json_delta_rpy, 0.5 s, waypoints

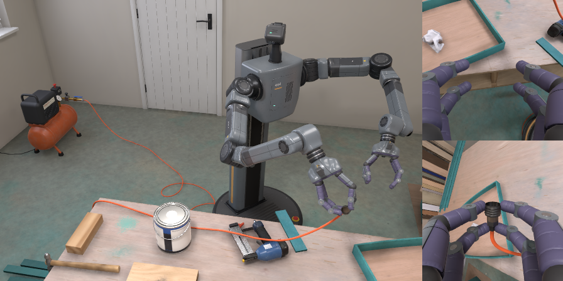R 865 -390 1167, 78 1 -63, -46 -66 -59, 21, tips 23 -19 175, 22 21 174, -22 11 175, -22 -14 175. L 731 31 995, 43 -60 -67, -81 -59 0, 78, tips 22 48 176, 22 -49 176, -22 -49 176, -22 49 176. Camera 1422 -1269 2047, -71 45 -54, 55 84 -1

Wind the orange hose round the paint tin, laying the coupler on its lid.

{"right": {"position": {"x": -41.8, "y": -118.6, "z": 17.9}, "rotation": {"roll": -2.0, "pitch": 1.1, "yaw": -9.7}, "grip": 0.04, "thumb": {"thumb_x": 0.0, "thumb_y": 35.7, "thumb_z": -19.9}, "index": {"index_x": 0.0, "index_y": -49.9, "index_z": -30.8}, "middle": {"middle_x": 0.0, "middle_y": -48.0, "middle_z": -34.0}, "ring": {"ring_x": 0.0, "ring_y": 50.7, "ring_z": -35.8}}, "left": {"position": {"x": -0.2, "y": -0.2, "z": 0.3}, "thumb": {"thumb_x": 0.0, "thumb_y": -0.2, "thumb_z": 0.0}, "index": {"index_x": 0.0, "index_y": -0.4, "index_z": 0.0}, "middle": {"middle_x": 0.0, "middle_y": -0.2, "middle_z": 0.0}, "ring": {"ring_x": 0.0, "ring_y": 0.2, "ring_z": 0.0}}}
